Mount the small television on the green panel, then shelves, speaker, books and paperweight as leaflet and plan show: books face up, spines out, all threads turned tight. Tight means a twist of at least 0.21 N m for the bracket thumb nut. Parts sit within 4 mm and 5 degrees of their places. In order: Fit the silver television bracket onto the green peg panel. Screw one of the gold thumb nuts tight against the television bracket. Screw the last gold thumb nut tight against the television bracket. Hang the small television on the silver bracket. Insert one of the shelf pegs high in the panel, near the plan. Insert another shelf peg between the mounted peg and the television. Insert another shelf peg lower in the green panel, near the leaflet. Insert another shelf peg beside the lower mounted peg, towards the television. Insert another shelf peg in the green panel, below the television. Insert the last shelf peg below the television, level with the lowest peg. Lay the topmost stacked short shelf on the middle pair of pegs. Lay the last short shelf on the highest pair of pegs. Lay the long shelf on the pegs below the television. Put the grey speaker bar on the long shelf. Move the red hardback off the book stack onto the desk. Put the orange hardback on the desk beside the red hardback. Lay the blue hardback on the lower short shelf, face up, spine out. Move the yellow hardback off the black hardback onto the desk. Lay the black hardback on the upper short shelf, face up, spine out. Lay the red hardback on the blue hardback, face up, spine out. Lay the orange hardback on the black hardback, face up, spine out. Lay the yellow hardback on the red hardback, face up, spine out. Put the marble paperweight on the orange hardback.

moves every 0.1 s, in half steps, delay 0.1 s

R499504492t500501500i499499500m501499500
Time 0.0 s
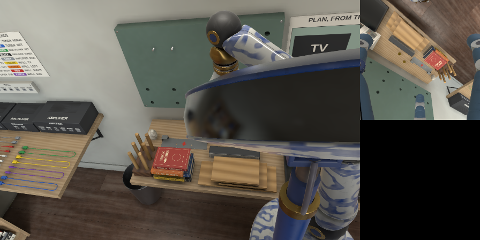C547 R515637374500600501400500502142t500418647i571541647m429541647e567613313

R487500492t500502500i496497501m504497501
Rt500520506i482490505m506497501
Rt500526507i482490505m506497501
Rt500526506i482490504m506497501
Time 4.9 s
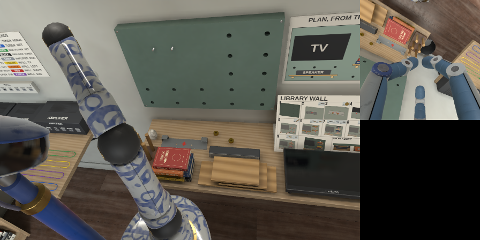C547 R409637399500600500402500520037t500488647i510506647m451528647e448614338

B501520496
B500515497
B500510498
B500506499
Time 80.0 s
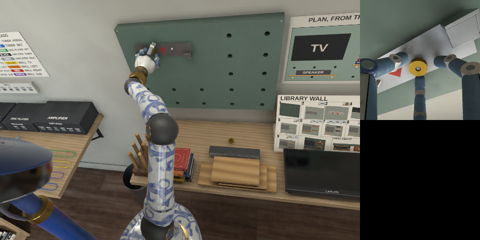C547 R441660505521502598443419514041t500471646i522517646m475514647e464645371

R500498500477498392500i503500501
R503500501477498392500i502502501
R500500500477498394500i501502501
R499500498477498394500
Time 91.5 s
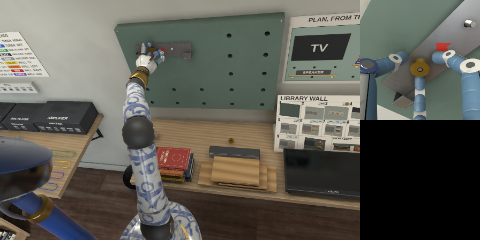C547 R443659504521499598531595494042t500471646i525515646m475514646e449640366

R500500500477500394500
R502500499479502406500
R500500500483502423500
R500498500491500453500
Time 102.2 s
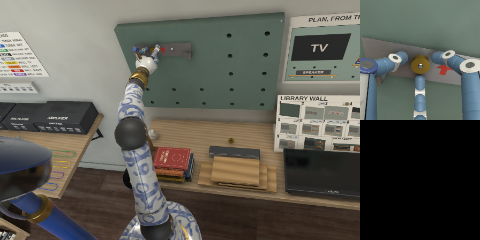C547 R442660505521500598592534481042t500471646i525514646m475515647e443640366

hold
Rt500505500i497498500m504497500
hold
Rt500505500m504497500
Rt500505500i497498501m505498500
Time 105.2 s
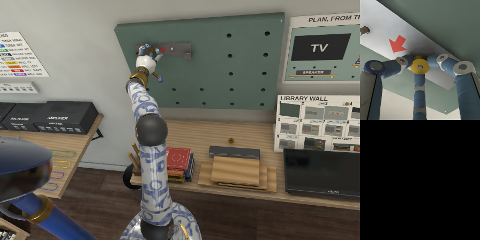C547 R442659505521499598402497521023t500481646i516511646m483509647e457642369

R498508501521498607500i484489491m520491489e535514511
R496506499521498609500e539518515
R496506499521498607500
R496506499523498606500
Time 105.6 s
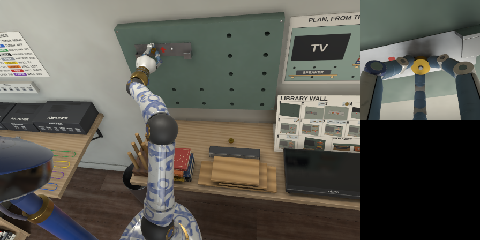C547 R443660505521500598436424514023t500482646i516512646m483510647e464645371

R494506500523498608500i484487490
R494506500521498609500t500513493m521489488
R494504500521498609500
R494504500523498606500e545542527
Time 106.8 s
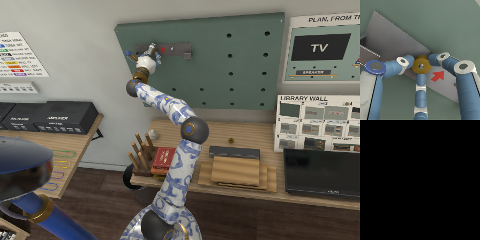C547 R443661505521500598597491479023t500482646i519511647m485511646e486668386

hold
Rt500507497i490495495m510495495
Rt500499500i499500500m501500500
Ri501500500m499500500
Rt500498500i501500500m499500500
Rt500498500i501500500m498500500
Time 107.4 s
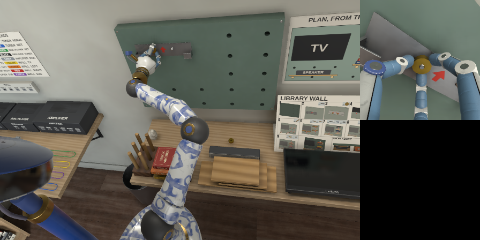C547 R443661505521500598597491479026t500481646i520512647m484512647e486669386

Rt500497500i502501500
Rt500492500i506503499m492503499
Ri506503499
Ri503501500m494502500
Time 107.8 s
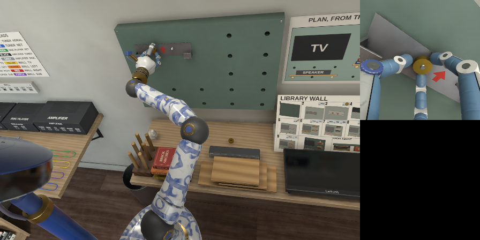C547 R442661505521500598597491479032t500477646i522514647m481513647e486669386

Rt500498500
R500500500498500488500i499499500
R500500500493500466500t500499501
R499498498487500441500
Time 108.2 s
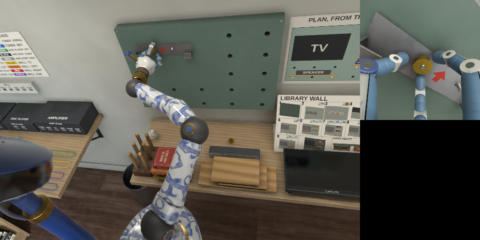C547 R442661505521500598597487479042t500472646i526515647m475515647e486668386

R499498498482500413500e477456476
R500500500479500398500
R502500499477502394500
R502498499477502394500
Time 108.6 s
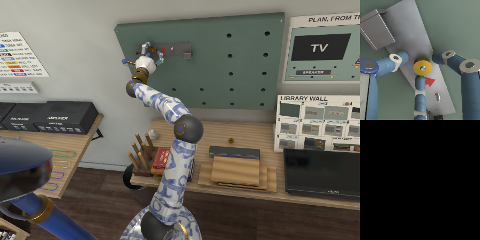C547 R442661505521499598572433484042t500471647i525515647m475515647e481660381

R502498499476502394500
R500500500476502394500
R499498498476500394500e463470478
R500498500475500394500
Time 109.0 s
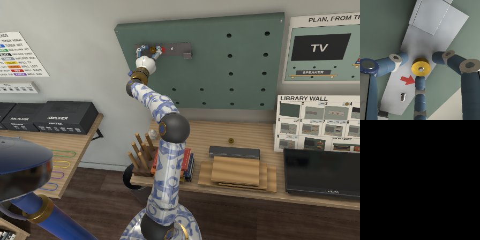C547 R442660505521499598500400499042t500471647i525515647m475515647e471650375

R502500499477502392500
R499498498477502392500
R499498498475502394500
R502498499475500394500
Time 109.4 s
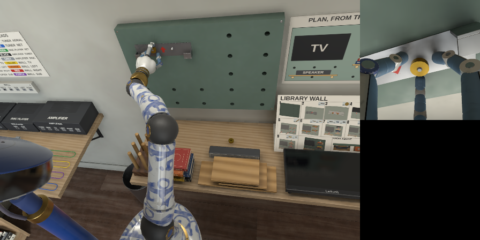C547 R442660505521499598428432515042t500471647i525515647m475515647e463645371

R502500499477500392500
R500500500477500394500
R500498500477502394500
R500498500477502392500e482494496
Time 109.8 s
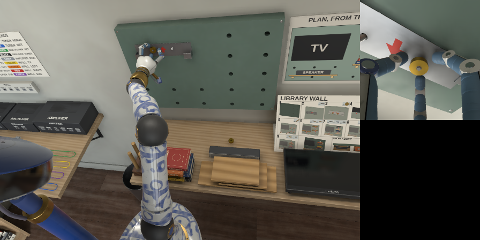C547 R442660505520500598402508520042t500471647i525515647m475515647e457642369

R500498500477502392500
R502500499477500394500
R499500498477500394500
R499498498477500394500
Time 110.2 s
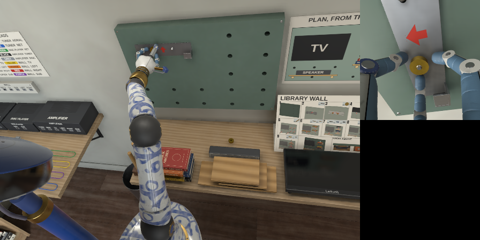C547 R442660505521500598440579513042t500471647i525515647m475515647e452641368

R500498500477500394500
R500498500477502394500
R500500500477502394500
R500498500477500392500
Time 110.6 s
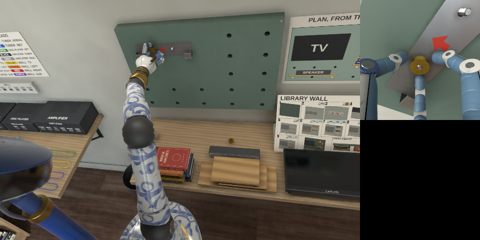C547 R442660505521500598516599497042t500471647i525515647m475515647e448640367

R502498499477500392500
R500498500481500403500
R500500500484500421500
R500500500489500447500
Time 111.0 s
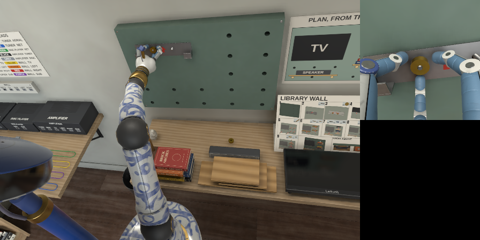C547 R442659505521499598581556483042t500471647i525515647m475515647e444640366

R500498500494500475500
hold
hold
R499500498t500503500i498498500m503498500
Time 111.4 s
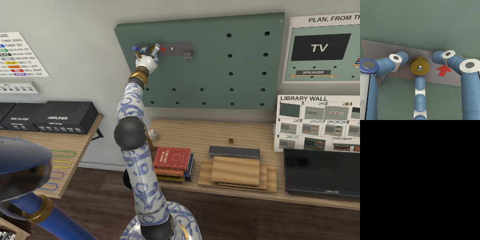C547 R442659505521500598592534480042t500471647i525515647m475515647e443640366

Rt500506500i496497500m504497500
Rm505497500
Rt500506500i496498500m505497500
Rt500506500i495498500m505497500
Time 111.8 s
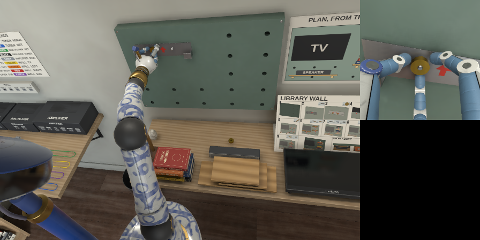C547 R442659505521500598592534480033t500477647i522512647m479512647e443640366

Rt500506500i496498500m505497500
Rt500503500i496498500m501499500
Rt500503498i497498498m504497498
Rt500509496i490494495m512493494
Rt500514493i484490491m518489490
R500500500501500504500t500512495i487493494m515491493
R500500500506500523500
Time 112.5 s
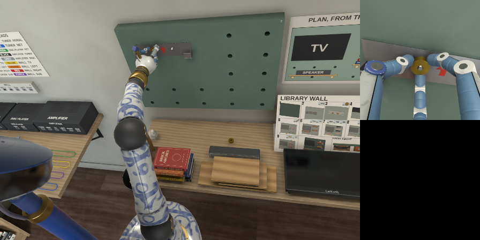C547 R442659505521500598592534480024t500481647i518510646m483510647e443640366

R500500500509500547500i487494494
R500500500516500573500
R500500500521500594500
R500500500523500606500t500512494i484493492m515489491
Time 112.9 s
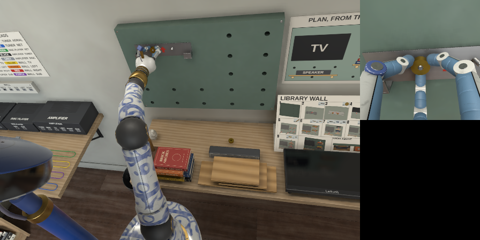C547 R442659505521500598575564484023t500482647i518510646m483511647e444640366

R500500500523500608500t500514493i482492491m516488490e525504504
R500500500523500608500t500515493i480491490m518487489
R500500500523498608500
R498500501523498606500
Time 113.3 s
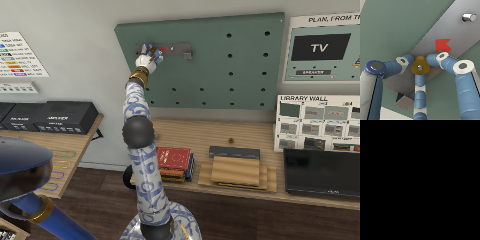C547 R442659505521500598505600499023t500482646i518509646m483510646e449641367

R498502501523500606500
R498502501523500606500
R498500501523498608500
R498500501523498608500
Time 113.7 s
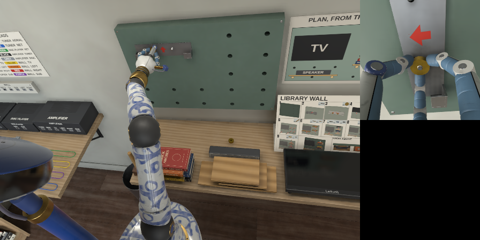C547 R442660505521499598432572515023t500481647i518509646m483510646e453641368

R498500501523500608500
R498500501523500608500
R498500501523498606500t500516492i481493490m518487489e533510510
R498500501523498606500
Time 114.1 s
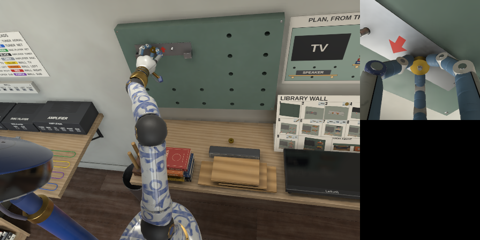C547 R442660505522499598402497521023t500481647i517509646m483510646e457643369

R498500501523498608500
R498500501523498608500
R498500501523498606500
R498500501523498606500
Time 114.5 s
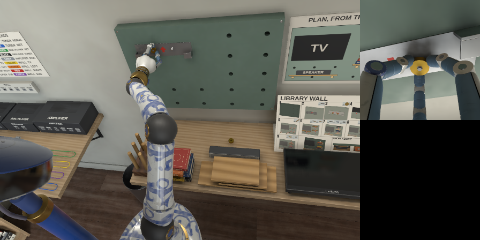C547 R442660505521500598437424513023t500481647i516510646m482509647e465645372

R498500501523500608500i483492491m519488489e542528520
R498500501523500608500
R498500501523498606500
R498500501525498606500
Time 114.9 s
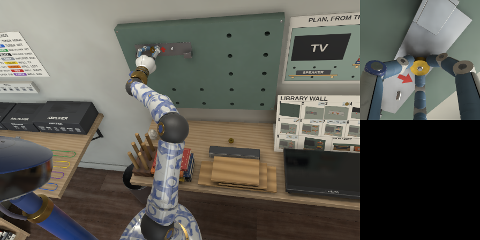C547 R443660505522500598512401498023t500482646i517509646m483511647e473651376

R498500501525498608500t500515493i481494491m517483489
R496498499524498610500i479496490m514480489
R500500500499500496500i478498490m512477489
R500500500i478500491m510474489
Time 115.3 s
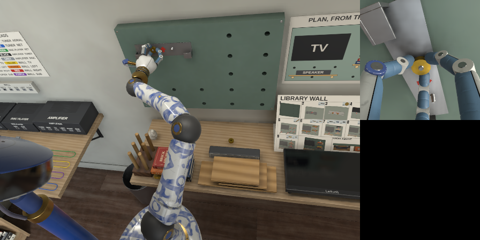C547 R443660505521500598579442483024t500482646i519505646m488517646e481660381

hold
hold
hold
R500500500i482498492m513476488
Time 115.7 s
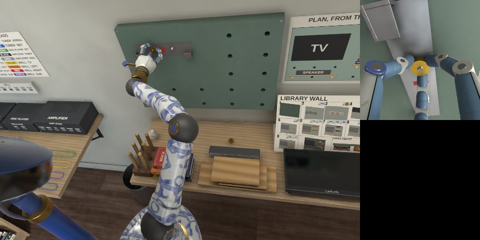C547 R442660505521500598564425486023t500481647i516508645m484514647e479657379

hold
Rm513475487
hold
Ri484498492
R500500500500500500500
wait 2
Ri485498493
Rt500510495i491498496m512488493
Rt500502499i498500499m502497499
Rt500499500i501500500m499500500
Rt500499500i501501500m498500500
Rt500498500i501501500m498500500
Rt500498500i502501500m497500500
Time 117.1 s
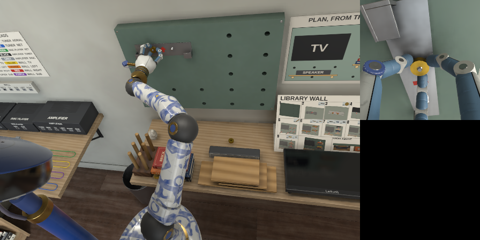C547 R442660505521500598564424486028t500479647i517510646m481516647e478656379

Rt500492500i507504500m493501500
Ri507504501m492501500
Rm495500500
hold
R500500500499500492500
